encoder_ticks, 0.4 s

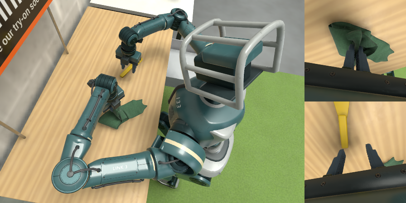R joints 92 33 -81 105 94 -98 155, 431 -103 233, 0 1 -100, -99 -12 -1, 48. L joints 107 43 -96 120 104 -86 60, 371 127 243, 2 -5 -100, -29 -96 5, 6. Torso joints 255. Base. Camera 105 405 1002, 15 -46 -88, -88 -47 9
3092,2424,1123,3241,3116,930,3817,48,3269,2537,958,3418,3229,1074,2729,6,255,0,0,2048

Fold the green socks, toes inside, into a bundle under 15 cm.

3088,2356,1129,3296,3128,928,3742,45,3284,2680,949,3447,3227,1096,2813,5,255,0,0,2048
